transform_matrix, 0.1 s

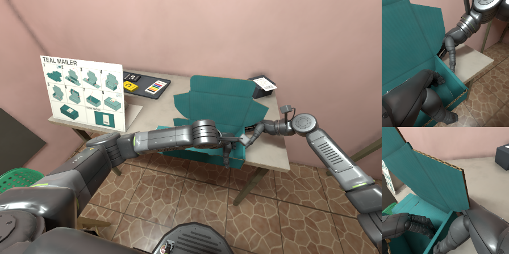R 516 -81 856, -43 69 -58, 89 41 -18, 93, tips 10 -10 123, 21 99 125, 4 99 126, -12 100 121, -28 99 105. L 421 -53 841, -17 -34 -92, -97 21 10, 82, tips 15 3 124, 17 -94 126, 4 -95 125, -12 -96 122, -28 -96 106. Base. Head 14 46. Camera 98 19 1356, 63 17 -76, 24 -97 -1
right matrix: -0.110 0.895 -0.433 0.516 0.600 0.407 0.689 -0.081 0.792 -0.184 -0.582 0.856; gripper: 0.093; thumb: 0.010 -0.010 0.123; index: 0.021 0.099 0.125; middle: 0.004 0.099 0.126; ring: -0.012 0.100 0.121; little: -0.028 0.099 0.105
left matrix: -0.157 -0.973 -0.167 0.421 -0.916 0.206 -0.344 -0.053 0.369 0.099 -0.924 0.841; gripper: 0.082; thumb: 0.015 0.003 0.124; index: 0.017 -0.094 0.126; middle: 0.004 -0.095 0.125; ring: -0.012 -0.096 0.122; little: -0.028 -0.096 0.106
base: 0.000 0.000 0.000
head: 0.245 0.801

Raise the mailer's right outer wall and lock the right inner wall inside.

right matrix: -0.103 0.901 -0.422 0.514 0.598 0.396 0.697 -0.068 0.795 -0.181 -0.579 0.855; gripper: 0.079; thumb: 0.023 0.002 0.126; little: -0.028 0.100 0.105
left matrix: -0.171 -0.965 -0.200 0.419 -0.910 0.232 -0.345 -0.075 0.379 0.123 -0.917 0.838; gripper: 0.085; thumb: 0.015 0.001 0.125; index: 0.027 -0.103 0.124; middle: 0.004 -0.096 0.125
head: 0.243 0.798
